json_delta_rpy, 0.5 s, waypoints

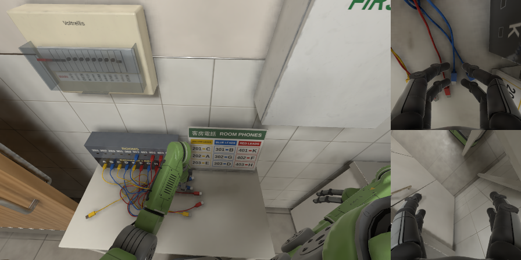R 242 -562 981, 0 0 -100, 77 64 0, 126, tips 18 -74 147, 18 74 147, -18 74 147, -18 -74 147. L 462 13 885, 0 0 -100, 94 -33 0, 21, tips 19 19 147, 18 -18 146, -18 -18 147, -18 18 147. Base. Camera 110 -10 1654, 66 -7 -75, -11 -99 0

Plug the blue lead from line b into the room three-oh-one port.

{"right": {"position": {"x": 0.2, "y": -0.1, "z": -0.1}}, "left": {"position": {"x": 0.6, "y": -1.6, "z": -26.4}, "index": {"index_x": 0.0, "index_y": -0.1, "index_z": 0.1}, "middle": {"middle_x": 0.0, "middle_y": 0.1, "middle_z": 0.0}, "ring": {"ring_x": 0.0, "ring_y": -0.1, "ring_z": 0.0}}}
